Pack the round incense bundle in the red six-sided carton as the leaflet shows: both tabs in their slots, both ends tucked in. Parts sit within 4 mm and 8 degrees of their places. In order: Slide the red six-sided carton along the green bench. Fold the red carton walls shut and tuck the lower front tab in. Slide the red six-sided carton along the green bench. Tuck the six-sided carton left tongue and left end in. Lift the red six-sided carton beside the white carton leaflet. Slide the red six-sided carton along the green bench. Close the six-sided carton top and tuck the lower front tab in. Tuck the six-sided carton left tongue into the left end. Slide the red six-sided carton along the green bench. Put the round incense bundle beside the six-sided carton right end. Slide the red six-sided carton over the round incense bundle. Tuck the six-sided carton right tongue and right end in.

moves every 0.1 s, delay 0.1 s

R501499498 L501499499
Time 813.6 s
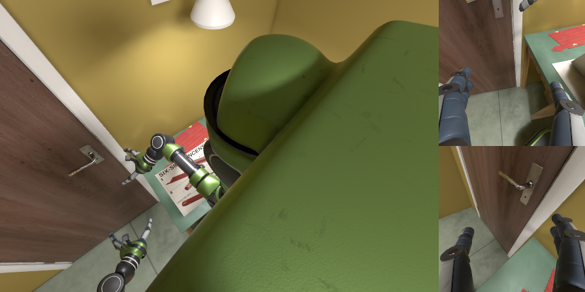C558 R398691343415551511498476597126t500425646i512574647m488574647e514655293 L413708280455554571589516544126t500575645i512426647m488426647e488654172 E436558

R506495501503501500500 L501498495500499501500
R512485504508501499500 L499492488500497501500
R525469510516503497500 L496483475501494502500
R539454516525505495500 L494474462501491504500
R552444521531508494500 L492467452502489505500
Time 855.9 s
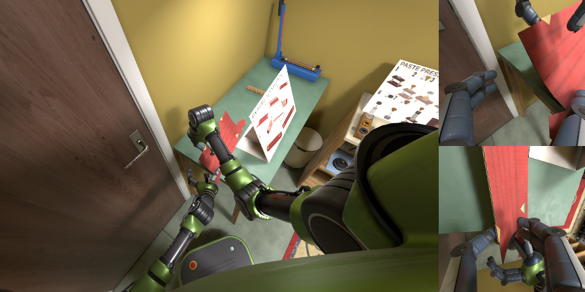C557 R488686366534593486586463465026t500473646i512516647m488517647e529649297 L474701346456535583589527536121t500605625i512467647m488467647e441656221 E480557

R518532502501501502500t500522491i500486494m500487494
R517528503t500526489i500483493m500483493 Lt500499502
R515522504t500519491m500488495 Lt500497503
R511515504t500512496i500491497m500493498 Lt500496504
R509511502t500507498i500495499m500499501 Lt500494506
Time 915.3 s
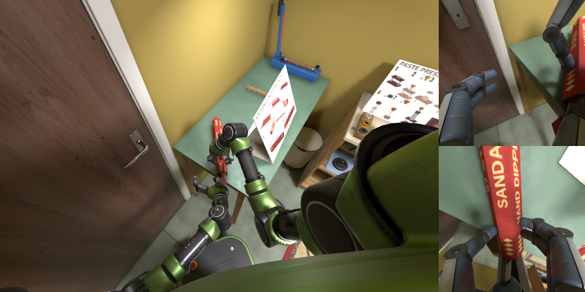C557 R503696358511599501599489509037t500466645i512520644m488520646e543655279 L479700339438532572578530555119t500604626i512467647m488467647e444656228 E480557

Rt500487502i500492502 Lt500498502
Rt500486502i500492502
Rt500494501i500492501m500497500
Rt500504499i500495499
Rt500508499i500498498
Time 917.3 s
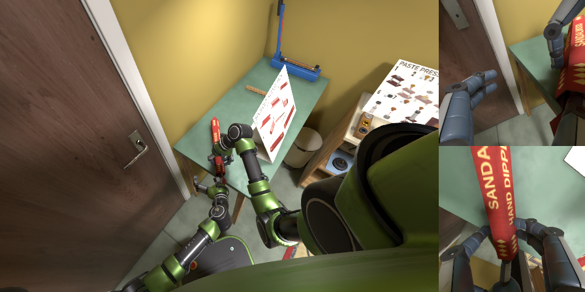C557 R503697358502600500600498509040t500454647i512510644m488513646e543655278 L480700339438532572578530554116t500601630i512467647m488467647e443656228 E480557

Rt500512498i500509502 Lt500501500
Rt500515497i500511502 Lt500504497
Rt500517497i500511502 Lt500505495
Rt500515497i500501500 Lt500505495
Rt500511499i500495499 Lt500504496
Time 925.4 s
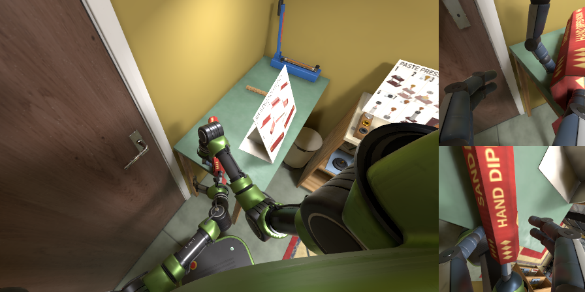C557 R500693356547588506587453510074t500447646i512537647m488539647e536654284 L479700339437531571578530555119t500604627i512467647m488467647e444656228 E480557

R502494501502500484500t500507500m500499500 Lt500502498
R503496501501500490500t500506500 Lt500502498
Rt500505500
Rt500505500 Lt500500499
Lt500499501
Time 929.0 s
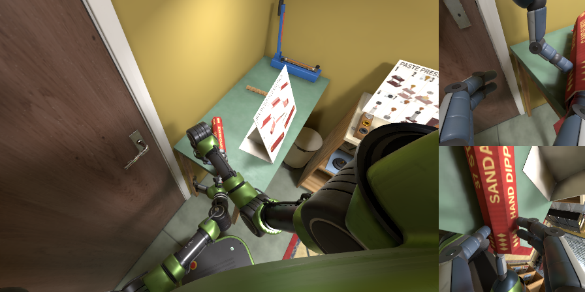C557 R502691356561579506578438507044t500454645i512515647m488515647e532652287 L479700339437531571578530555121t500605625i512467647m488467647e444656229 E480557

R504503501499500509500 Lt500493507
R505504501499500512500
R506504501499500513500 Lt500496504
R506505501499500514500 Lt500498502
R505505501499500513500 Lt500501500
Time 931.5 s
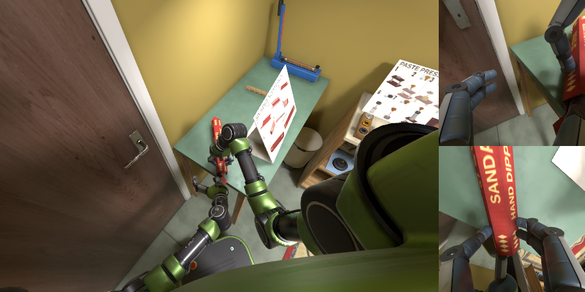C557 R505695356515599502598485509038t500458645i512514646m488513647e543655278 L479700339437531571578530555120t500605626i512467647m488467647e444656229 E480557

R500502501 Lt500492507
R500503501499500502500t500503499i500498499m500498499 Lt500494506
R499504501499500504500t500507499i500496499m500496499 Lt500496504
R500505501499500506500t500506499 Lt500498502
R500505501499500506500 Lt500499500
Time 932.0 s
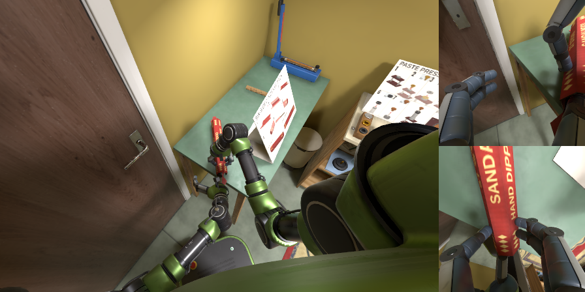C557 R504696356512599501599487509038t500458645i512513646m488513647e543655278 L480700339438531572578530555118t500602628i512467647m488467647e444656229 E480557

R500505501499500507500t500503500i500498500m500497499 Lt500502498
R500504501499500507500t500502500m500498499 Lt500502498
R499504501t500501500i500499500 Lt500500501
Rm500499500 Lt500496504
Lt500493507
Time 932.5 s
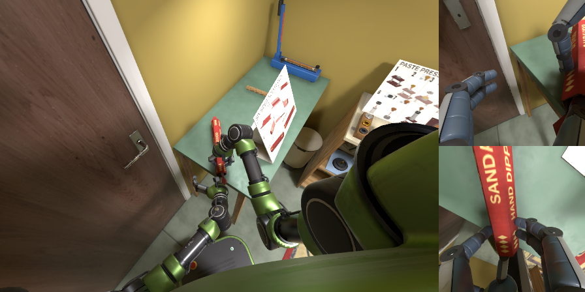C557 R504697356504600500599496509037t500459645i512512646m488512646e544655277 L479700339437531571578530555120t500605626i512467647m488467647e444656229 E480557

R500502501t500500501i500500499
Ri500501500m500499500
Lt500497503
Rt500501500 Lt500499501
Rt500503499i500499500 Lt500501500
R500502501500500501500t500501500i500499500 Lt500502498
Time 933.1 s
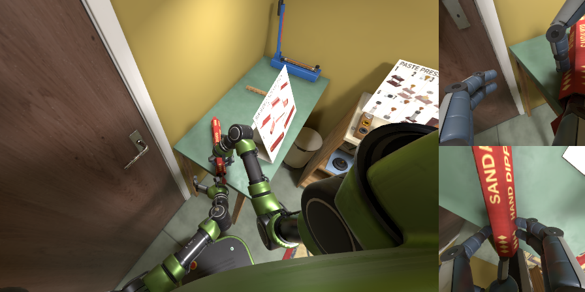C557 R504697356503600500600497509038t500457646i512513646m488512647e544655277 L479700339437531571578530555119t500603627i512467647m488467647e444656229 E480557

R500502501500500502500t500500501i500499500 Lt500503497
R500503501500500504500t500498501i500501500m500501500 Lt500503497
R501503501500500505500t500499500
R501504501499500505500 Lt500501499
R501504501499500505500
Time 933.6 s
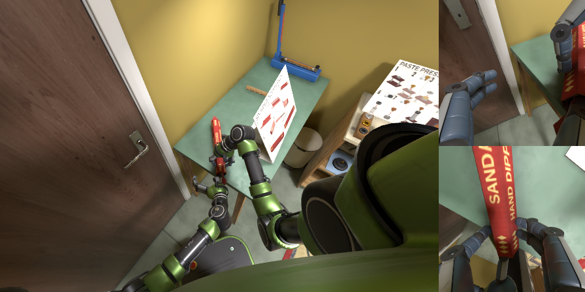C557 R504698356499600500600501509040t500456646i512514646m488513647e545655276 L479700339437531571577530556121t500605625i512467647m488467647e444656229 E480557

R501503501499500504500 Lt500499502
Lt500497503
R500502501m500499500 Lt500496504
hold
hold
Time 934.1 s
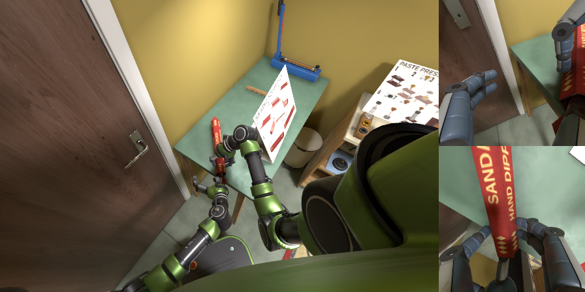C557 R504698356495600499599505509041t500456646i512514646m488513647e545655276 L479700339437531571578530555119t500604627i512467647m488467647e444656229 E480557

Rt500501500 Lt500498502
Lt500499501
Lt500501500
Lt500501499
R501502501500500502500 Lt500502498
R502502501500500504500 Lt500502498
R503503501500500506500 Lt500502498
R504503502499500507500t500502500m500499500 Lt500501499
R504503502499500507500
R504503502499500506500i500500499 Lt500499501
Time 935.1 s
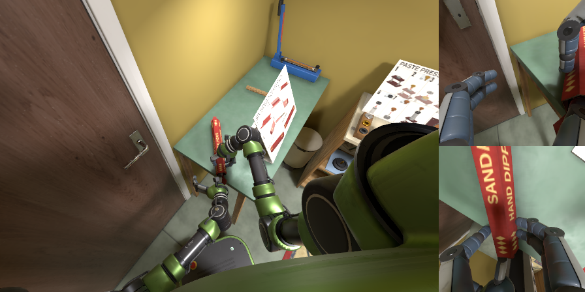C557 R505698356489599499599511509041t500456646i512514646m488513647e546655275 L479700339437531571577530556121t500605625i512467647m488467647e444656229 E480557

R503503501m500499500 Lt500498502
R502502501500500503500i500499500 Lt500497503
Ri500500501
Lt500496504
Lt500497503
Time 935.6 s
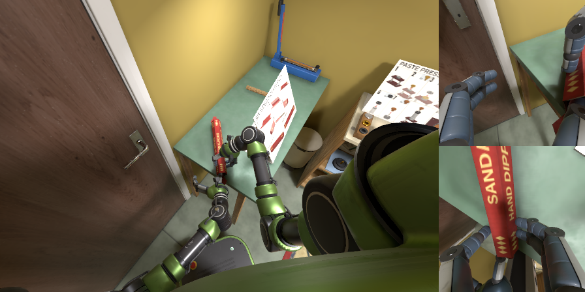C557 R506699357483599498598517509041t500456646i512514646m488513647e546656275 L479700339437531571578530555120t500604626i512467647m488467647e444656229 E480557

hold
Lt500499501
hold
Lt500499500
R502502501499500503500 Lt500500499
R503503502499500506500t500503501
R504503502499500508500 Lt500497503
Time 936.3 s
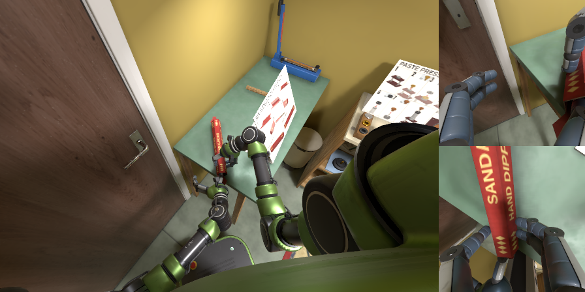C557 R506699357481598498598519509041t500456646i512514646m488513647e546656275 L479700339437531571578530555120t500604626i512467647m488467647e444656229 E480557

R504504502499500508500t500503500 Lt500492508
R504504501499500508500
R503503501499500507500 Lt500489510
Rt500504500 Lt500487511
Lt500490508
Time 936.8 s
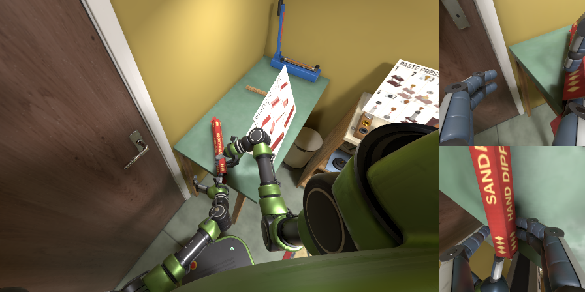C557 R507700357471596497595530509042t500454646i512514646m488513647e546656275 L480700339438531572578530555117t500601629i512467647m488467647e444656229 E480557

R500501501t500501499 Lt500495505
Rt500504499i500497499m500497499 Lt500499501
Rt500507499i500495498m500495498 Lt500502499
Rt500508499i500495498m500495498 Lt500504496
Rt500507500i500496499 Lt500505495
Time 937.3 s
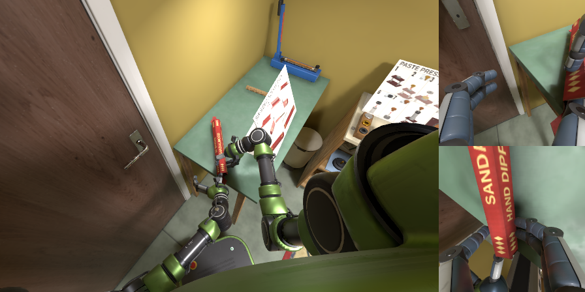C557 R507700357470595497595530509040t500455645i512512646m488512646e547656275 L479700339437531572578530555119t500603627i512467647m488467647e444656229 E480557

Rt500504500i500499500m500497499 Lt500505495
R501501501500500502500t500502500m500498500
R501502501i500499500 Lt500502498
R502503501500500503500t500501500m500498500 Lt500500501
R502503501499500503500i500500501 Lt500498503
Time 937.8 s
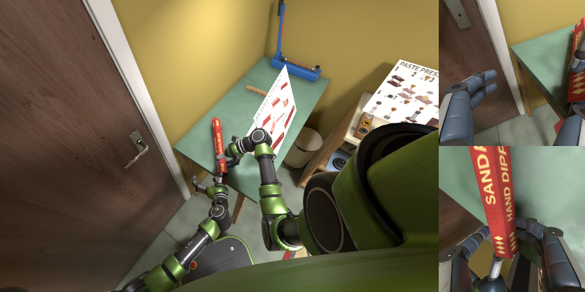C557 R508700357469595497594532509041t500454645i512512646m488512646e547656275 L479700339437531571577530556121t500606625i512467647m488467647e444656229 E480557

R502503501t500501500m500499500 Lt500496504
Ri500501500 Lt500495505
R501502501500500501500i500500499 Lt500496504
Rt500504500 Lt500497503
Rt500507500i500498499m500499499 Lt500499501
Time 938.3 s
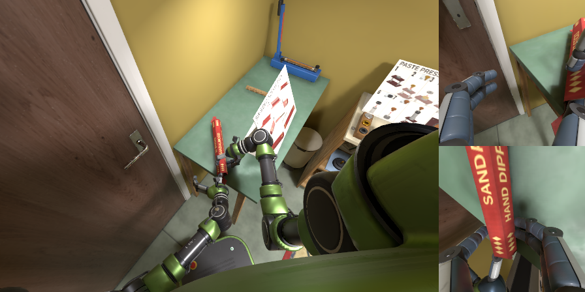C557 R508701357466594496594534509043t500452645i512512646m488511646e547655275 L479700339437531571578530555119t500603627i512467647m488467647e444656229 E480557

Rt500509500i500497499m500498499 Lt500501500
Rt500510500 Lt500501499
Rt500508500 Lt500502498
R500501501500500498500t500504500i500499500m500499500 Lt500502498
R500500501500500495500t500499500i500499500m500499500
R499498501501500492500t500498500i500502500m500501500
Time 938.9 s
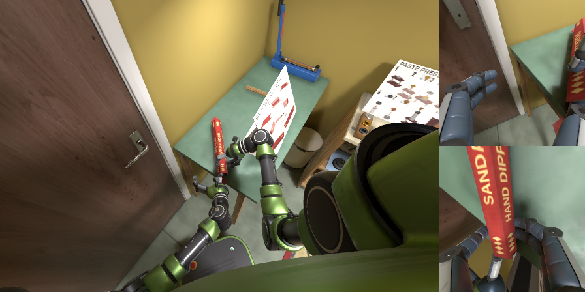C557 R508701357466594496594534509041t500453645i512511646m488511646e547655275 L479700339437531571577530556121t500605625i512467647m488467647e444656229 E480557

R499497501501500490500t500497500i500503500m500503500 Lt500500501
R498496501501500490500t500496500i500505500m500504500 Lt500499502
R498496501501500489500t500493500i500511500m500511500 Lt500497503
R498496501501500489500t500486500i500527501m500526501
R498496500501500489500t500491500i500529501m500528501
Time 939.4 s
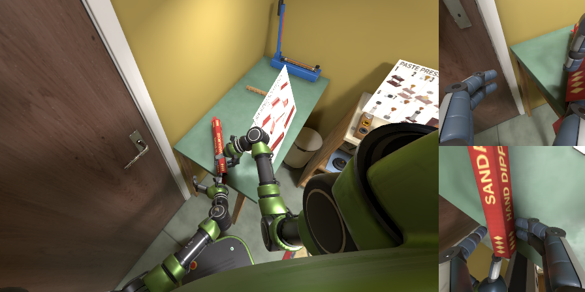C557 R508699357478598498597522510051t500447645i512516646m488516646e546655275 L479700339437531571578530555120t500604626i512467647m488467647e444656229 E480557

R499496500501500491500t500497500i500522500m500523500
R499498501t500503500i500512500m500513499 Lt500499501
Rt500506500 Lt500499500
Rt500507500i500502500 Lt500501500
Rt500507500
